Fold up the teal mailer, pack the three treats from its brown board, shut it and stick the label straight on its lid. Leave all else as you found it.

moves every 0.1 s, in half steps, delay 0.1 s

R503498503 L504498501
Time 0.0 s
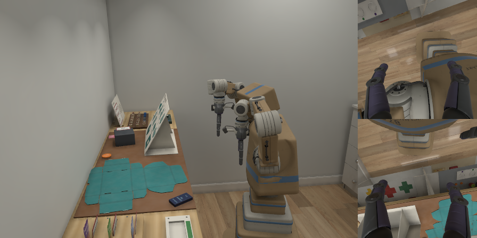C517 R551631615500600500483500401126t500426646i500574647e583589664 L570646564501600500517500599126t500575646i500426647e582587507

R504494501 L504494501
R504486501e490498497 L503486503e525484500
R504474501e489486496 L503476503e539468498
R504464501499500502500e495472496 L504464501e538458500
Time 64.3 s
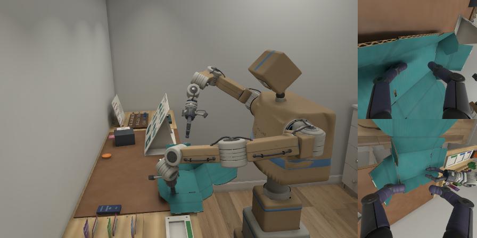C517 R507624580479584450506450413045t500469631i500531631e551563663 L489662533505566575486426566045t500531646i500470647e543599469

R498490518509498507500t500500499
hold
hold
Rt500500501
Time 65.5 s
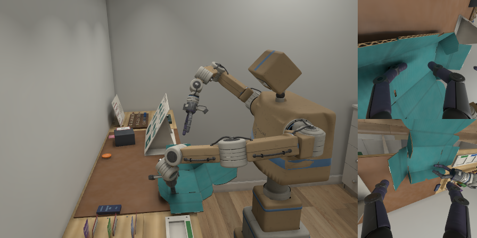C517 R506622585475586456511457410126t500428646i500573647e552561663 L489662533505566575486426566045t500531646i500470647e543599469

R502498496502494502500t500505500i500493500
R499504486509464515500t500513500i500488500
R496512474518434528500t500512500i500489500
R495516469521420534500t500509500i500489500
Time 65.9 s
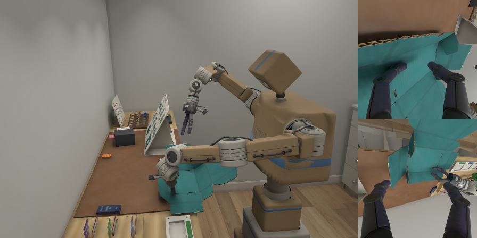C517 R506623583478587455538466414109t500437646i500563647e551560661 L489662533505566575486426566045t500531646i500470647e543599469

R493514469521418534500t500506500i500489500
R493514469519414536500t500505500i500489500e487490463
R495514469517416536500t500505500i500489500
R495514469517416536500t500506500i500489500
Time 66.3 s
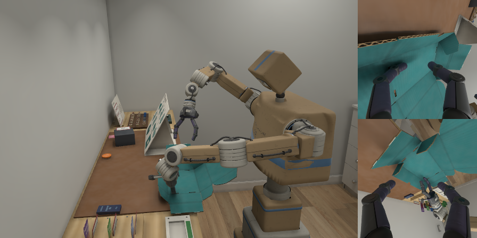C517 R504627576483588456588493453089t500445647i500550647e548559653 L489662533505566575486426566045t500531646i500470647e543599469

R495514469515414533500t500507500i500489500
R493514471513414533500t500508500i500489500
R495514469513414535500t500508500i500488500e492490457
R495514469511414535500t500508500i500495500e494490457
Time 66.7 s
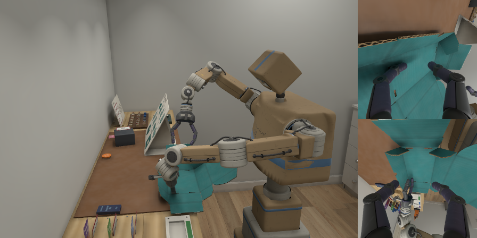C517 R503631571489589456598516508069t500453647i500538647e545558647 L489662533505566575486426566045t500531646i500470647e543599469

R493514469509414535500t500508500i500495500e492496457
R493516471509412535500t500509500i500496500
R495514471507414533500t500502499i500495499
R495514469505414533500t500511498i500480495
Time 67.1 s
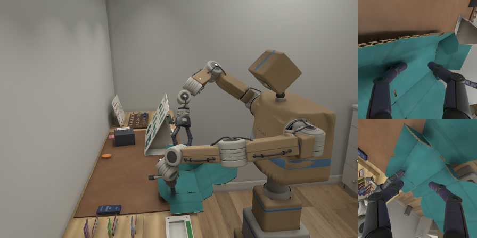C517 R501635564495590458560537571051t500463646i500531647e544557635 L489662533505566575486426566045t500531646i500470647e543599469

R495514469503412534500t500504499i500495499e487512461
R493514469501412534500t500515497i500484495e485518463
R493516471501414532500t500500501i500510502e485522461
R494520473501422528500e485524463
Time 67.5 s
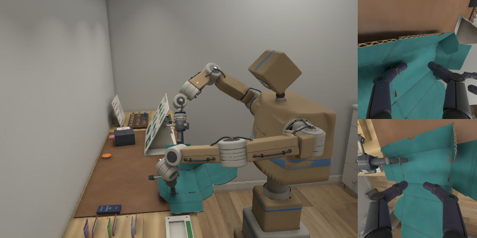C517 R499638558500591458504542591027t500474644i500518643e542558629 L489662533505566575486426566045t500531646i500470647e543599469

R498526478502434524500e487526467
R499540488501462514500e483532482
R500552496499488506500e480538496
R502560498
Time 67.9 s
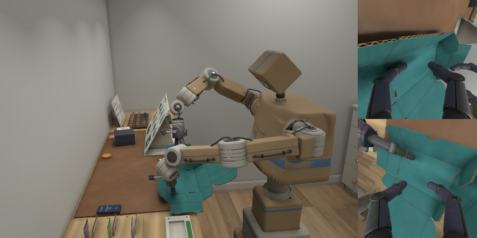C517 R498647555504591460463539584044t500469646i500530646e538566622 L489662533505566575486426566044t500531646i500470647e543599469

R502562500
R502560500
R502556500e482546498
R502540500
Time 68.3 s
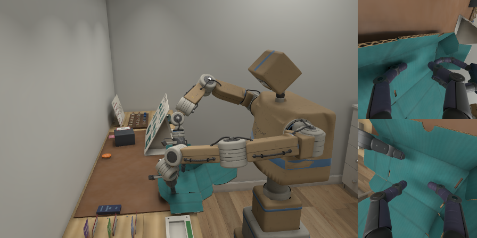C517 R498661555503591459463539584045t500469646i500530646e534574622 L489662533505566575486426566044t500531646i500470647e543599469

R502524500
R502516498
R502514498 L505510494
R504512498 L505490490
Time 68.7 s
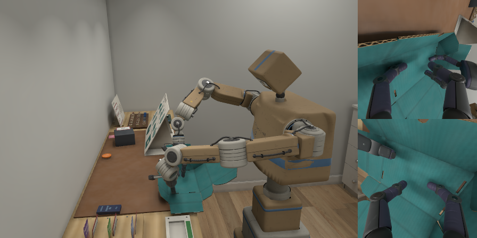C517 R498664555503591459463539584043t500469646i500528645e533577622 L489662533505566575486426566045t500531646i500470647e543599469

L505466484498498500500
Ri500506503 L507446468492492501500i500470498
Ri500507504 L510436457488488501500i500483498
Ri500508504 L511430447484484503500i500513501
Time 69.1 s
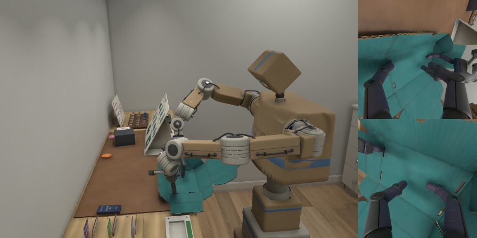C517 R498665555503592460463538585040t500469646i500526644e533577622 L490654529501569572484429569077t500531646i500437646e545595465

Ri500508504 L509434443480482502500i500529501
Ri500509504 L510434439478482502500i500529500
Ri500510504 L509442443478482502500i500518499
L507462465486488501500i500509499
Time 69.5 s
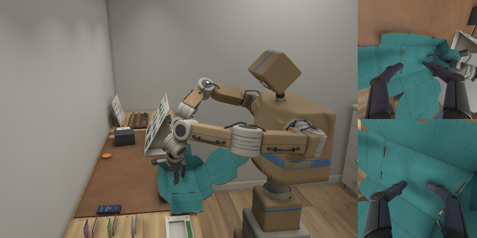C517 R498665555502592460463538585041t500469646i500527645e533577622 L491640516491579560476439576051t500531646i500464647e550583455

Ri500511504 L503486488i500504500
Ri500511504 L502498500
Ri500512504
Ri500513504
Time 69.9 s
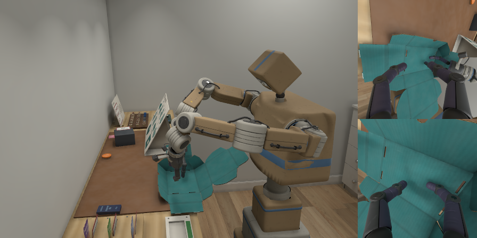C517 R498664555502592460463538585041t500469646i500527646e533577622 L491637513489582557473443577045t500531646i500469647e552579453

Ri500514504 Lt500506502i500494502
Ri500514504 Lt500516503i500480503
Ri500515504 Lt500534502i500467502
Ri500516504 Lt500533499i500465498
Lt500524496i500475496
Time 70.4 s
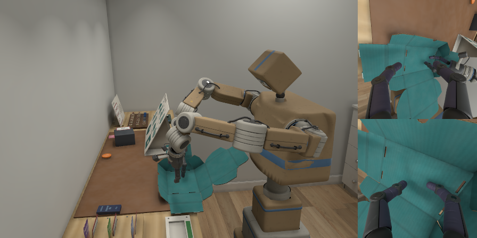C517 R498664555502592460463538585042t500469646i500528646e533576622 L491637513489582557473443577083t500550650i500451650e552579453

R504512498i500517504 Lt500512497
hold
Ri500518503
L500498500500498500500t500494500i500506500
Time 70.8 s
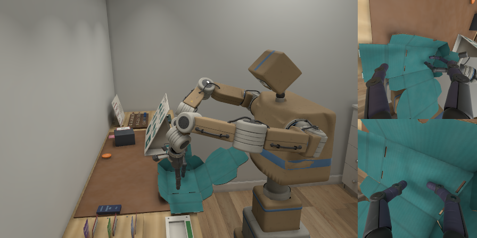C517 R498664555502592460463538585042t500469646i500528647e533576622 L491637513489582557473443577126t500575646i500426647e552579453

Ri500519503 L496504498501482490500t500487500i500512500
L495510493502464480500i500512500
Ri500520503 L493512491502458476500t500491500i500511500
L491510491504456474500t500493500i500511500
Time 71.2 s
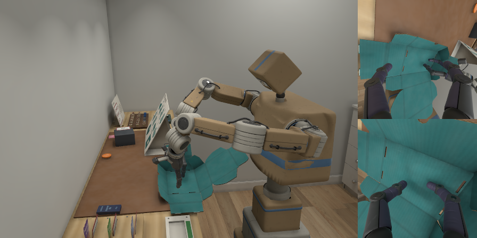C517 R498664555502592460463538585043t500469646i500528647e533576622 L490638512487582556459445572110t500564646i500437647e552580454

L493512493504456474500i500512500
Ri500521503 L493512493502456476500t500495500i500511500
Ri500521502 L493512491504456476500t500494499i500512496
Ri500522502 L491512491504456476500t500492499i500512491
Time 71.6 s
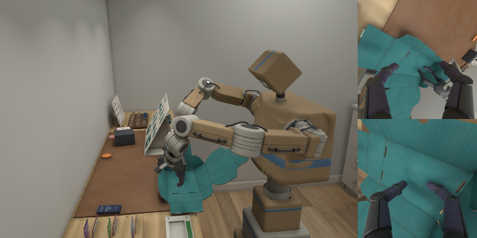C517 R498664555502592460463538585043t500469646i500528647e533576622 L488641510485583553428454552089t500556647i500451647e551583454

L491512491504456476500t500492500i500514485
L493512493504456476500t500492498i500510488
Ri500522503 L493510493504456476500t500492494i500503493
L491512493504456478500t500492491i500501498
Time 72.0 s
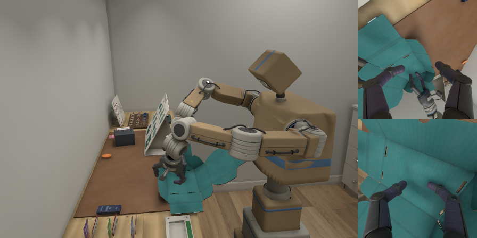C517 R498664555502592460463538585044t500469646i500529646e533576622 L485645507483585550406470519059t500544645i500469632e549586456

L491512493506456478500t500490488
Ri500523502 L493512493506454478500t500490494i500503499
L493512493506454478500t500491500i500513495
L493512491506454478500t500502502i500500499
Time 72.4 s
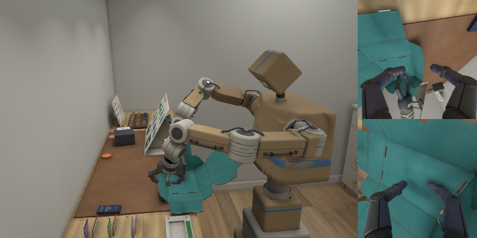C517 R498664555503592460463538585044t500469646i500529646e533576622 L483648506481586548402487485044t500532634i500471630e548589457

Ri500523503 L493512493506456478500t500501495i500496501e493502505
L493512493506458480500i500494502
Ri500524503 L492512495506460482500t500499496
L496516496505466484500
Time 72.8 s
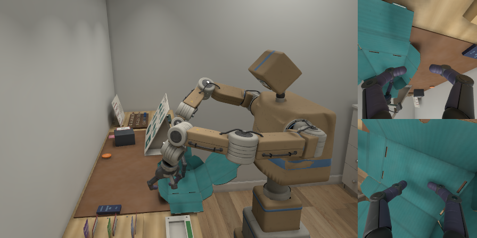C517 R498664554502592460463538585044t500469646i500530646e533576622 L480651504479587545412503453045t500532630i500470630e547590459

L500522500503482492500
L503526506500494498500
L505528507
L507528507
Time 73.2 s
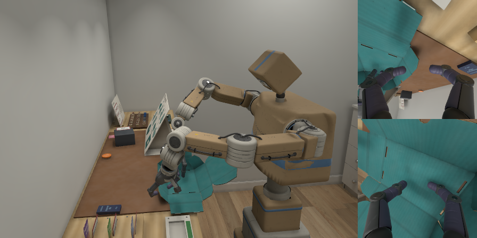C517 R498664554503592460463538585044t500469646i500530646e533576622 L480657504479587544418509443045t500531630i500470630e547594458

Ri500525503 L507528507
L505528507
L505530507
L505526509
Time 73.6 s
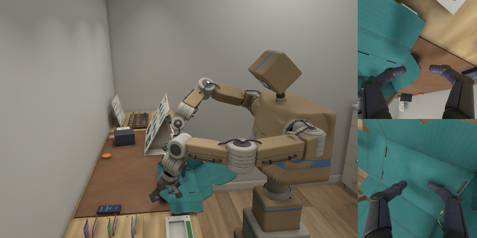C517 R498664554502592460463538585044t500469646i500530646e533576622 L481663505479587544418509443045t500531630i500470630e547597458

Ri500525502 L508516523
L511504537
L510500543
L512498541
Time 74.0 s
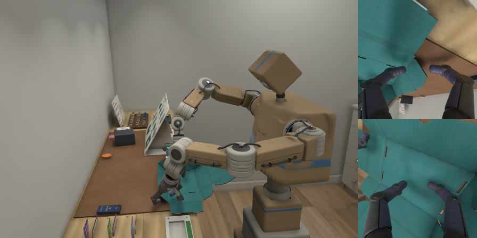C517 R498664554503592460463538585044t500469646i500530646e533576622 L482667509479587544418508443045t500531630i500470630e547600458

L524484526
Ri500526502 L539470516500496498500
L543466516503484490500
L538470525503472484500
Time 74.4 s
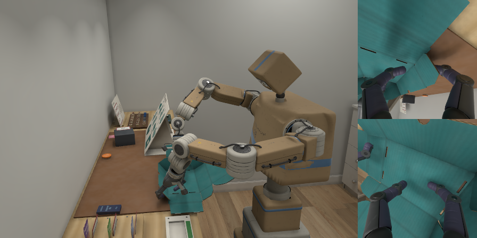C517 R498664554503592460463538585044t500469646i500530646e533576622 L487664515478587543419509442045t500532630i500470630e548600456

L529474533504462480500t500499499e493480511
L519478538504458478500t500498499e490466523
L506482541504454478500e487470537
Ri500526502 L498488544504452478500e480476546
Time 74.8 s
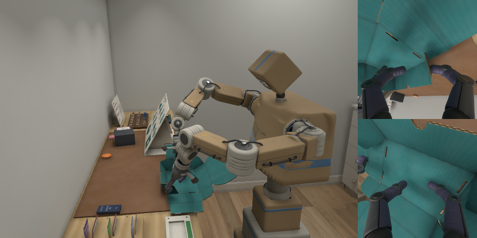C517 R498664554503592460463538585045t500469646i500530646e533576622 L493659522479589540442522421045t500532630i500470630e547595459

L490492545504452480500e481480555
L484494545504456482500e481486559
L478504546503466486500
L474510548503480492500
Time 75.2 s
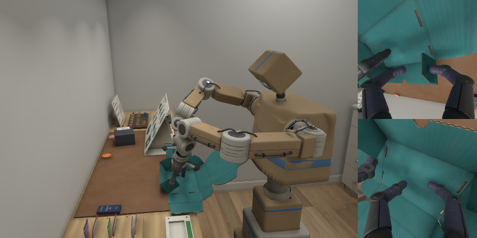C517 R498664554502592460463538585045t500469646i500530646e533576622 L491658530480591535473529408044t500531630i500470630e544592469

L470520543500490496500t500499500
L469522533
Ri500527502 L480512520
L496500504502500502500
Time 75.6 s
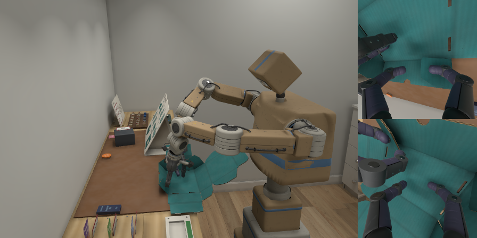C517 R498664554503592460463538585045t500469646i500530646e533576622 L484662539481592534483531407044t500530630i500470630e541593484

L510478481504498500500
L520458460506498497500
L524448452507498495500t500501501
L525448450509496495500e515470441
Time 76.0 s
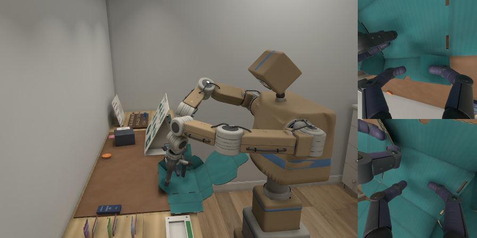C517 R498664554503592460463538585045t500469646i500530646e533576622 L485658536481591536484534407043t500530630i500470630e542592479

L527450444511492487500e520462436
L532452435516486479500e524468436
L542464435516480473500e526480438
Ri500528502 L551478442515476467500e527484440
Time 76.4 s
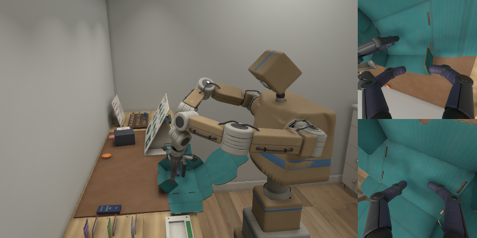C517 R498664554503592460463538585045t500469646i500530646e533576622 L491647523486589543494543410044t500531630i500470630e546585464

L562498457511472465500e525496450
L573516470508470461500e522508454
L574524479506472460500e520514460
L570522482505474462500e520518462
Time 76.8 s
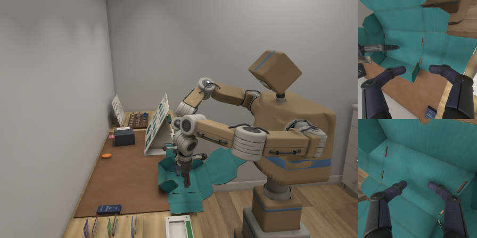C517 R498664554502592460463538585045t500469646i500531647e533576622 L504646513498587549523548415044t500531630i500470630e552584451

L545514490504484476500
hold
hold
hold
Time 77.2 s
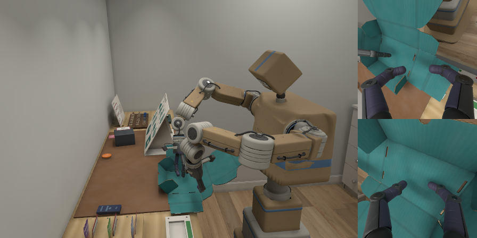C517 R498664554502592460463538585045t500469646i500531647e533577622 L514650510507585552542545421044t500531630i500470630e555587445

hold
Ri500528501 L502498500
L518504496501494492500
L547514488502482476500e516512473
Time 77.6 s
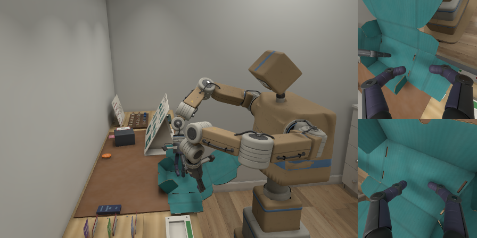C517 R498664554502592460463538585045t500469646i500531647e533577622 L514650510508585552543544421044t500531630i500470630e555587446

L551516487502480474500e521508472
L529506493501488486500
hold
hold
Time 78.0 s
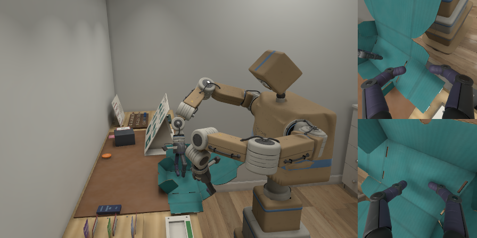C517 R498664554502592460463538585046t500469646i500531646e533576622 L522652508513583554557538427044t500531630i500470630e559589440

hold
Ri500527502
hold
L502498504
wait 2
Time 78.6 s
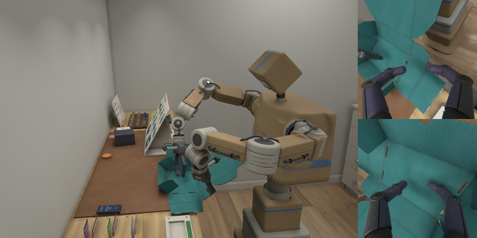C517 R498664554502592460463538585045t500469646i500531646e533577622 L522652508514583554557538427044t500531630i500470630e559589441

Ri500526502
hold
L502502502
L509516507
L517532512
L519540512
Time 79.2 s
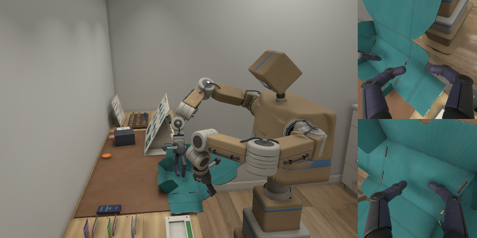C517 R498664554502592460463538585045t500469646i500531646e533577622 L523656509514583554557538427044t500531630i500470630e559591440

L521540512
L521538512
L519536514
L510522525
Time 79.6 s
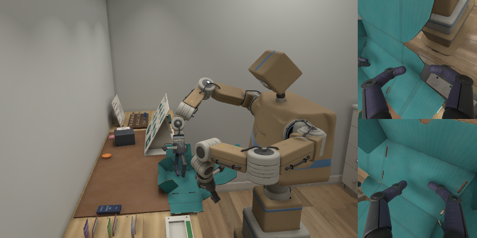C517 R498664554502592460463538585045t500469646i500531646e533577622 L528665511514583554557538427044t500531630i500470630e559597439

L503506536
L498498540
L495494536500502500500
L482480522502506504500
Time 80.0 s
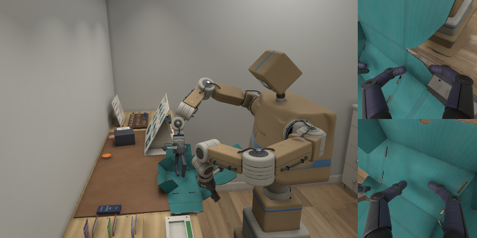C517 R498664554502592460463538585045t500469646i500531646e533577622 L527666519514583554556538427044t500531630i500470630e556598443

L469466511503510508500
L463460509503514508500
Ri500526502 L462460517501516510500t500500499
L469466533501516512500
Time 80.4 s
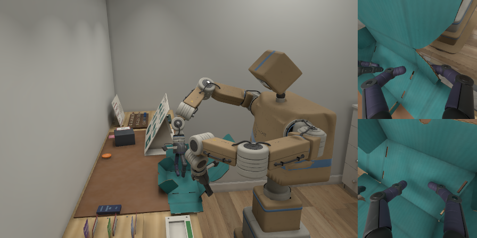C517 R498664554502592460463538585045t500469646i500531646e533576622 L520659521514583554546543423045t500532631i500470630e552593449

L478474546503518512500
L491484551503518512500t500498499
L501494556503516512500
L509504557503514510500
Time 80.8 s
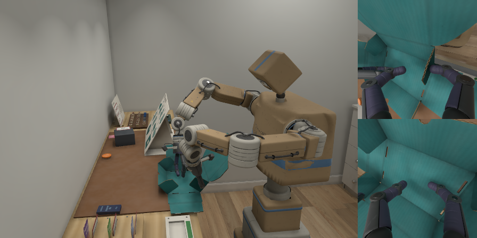C517 R498664554502592460463538585045t500469646i500531646e533576622 L517655530514583554534548419045t500532630i500470630e549591455

L513514551501510508500t500498500e490506527
L516524546502506504500e488512521
L517530538
L512520523
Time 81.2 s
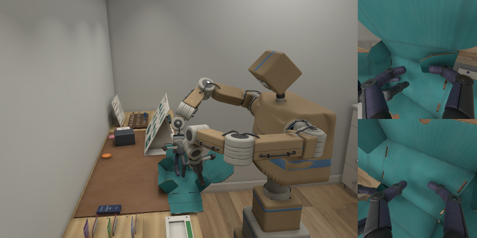C517 R498664554503592460463538585045t500469646i500531646e533577622 L519659541514583554526550417043t500530629i500470630e546592461

L506502505500500502500
L494476481
L485456461500500500500
L480444452t500501501
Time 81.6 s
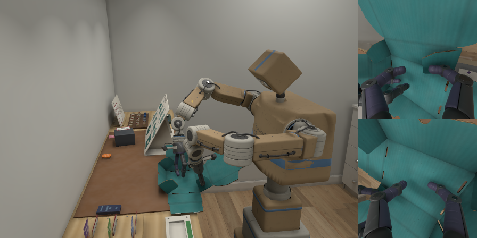C517 R498664554502592460463538585045t500469646i500531646e533576622 L519658540514583554525550417043t500530630i500470630e546593461

L480444450500498498500
L471448445505484492500t500501500
L461452440509470487500
Ri500526502 L461462440514458479500
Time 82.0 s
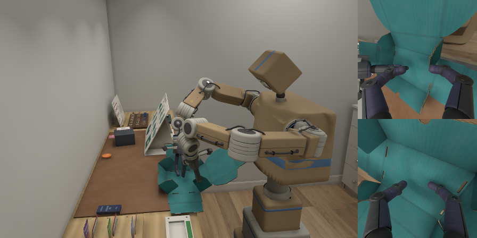C517 R498664554502592460463538585045t500469646i500531646e533576622 L511645526511580559537552423044t500531630i500470630e550586454

L467474447516454473500
L474482453519452470500
L481490460519454468500
L489496465519456466500
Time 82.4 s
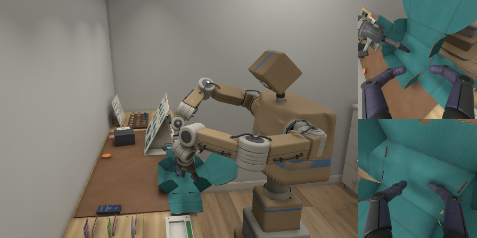C517 R498664554502592460463538585045t500469646i500531646e533576622 L506641517506571570568549445044t500531630i500470630e553589448

L493500467519456466500
L493500469519456464500
L494498473517460467500
L497498486512476481500
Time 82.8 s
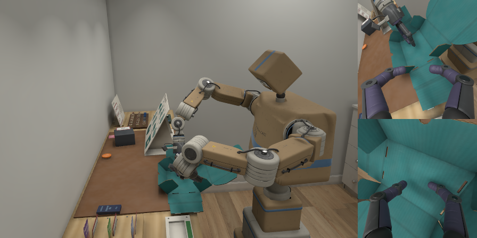C517 R498664554502592460463538585045t500469646i500531646e533576622 L503641509498560580592532478044t500531630i500470630e558597440

hold
L502498502500500498500
hold
hold
